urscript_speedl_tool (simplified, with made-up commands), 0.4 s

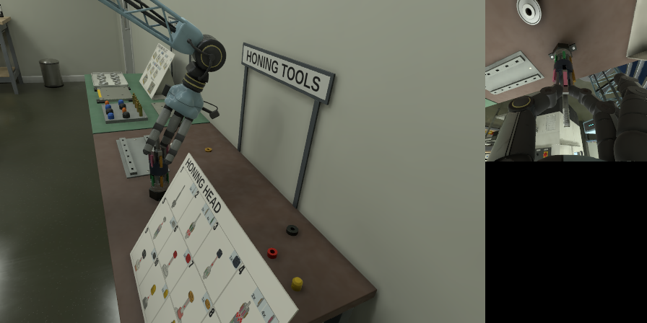R -192 382 790, -41 91 -9, 3 -8 -100, 6, tips 0 -17 175, 30 95 176, 0 12 178, -30 95 176. Camera 580, 4 48 88, 100 -9 0

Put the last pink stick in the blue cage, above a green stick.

speedl(in_tool([0.000, -0.002, 0.017, 0.00, 0.00, 0.00]), a=5)
rq_move(255)
set_thumb([0.000, 0.000, 0.000])
set_index([0.000, 0.000, 0.000])
set_middle([0.000, 0.000, 0.000])
set_ring([0.000, 0.000, 0.000])
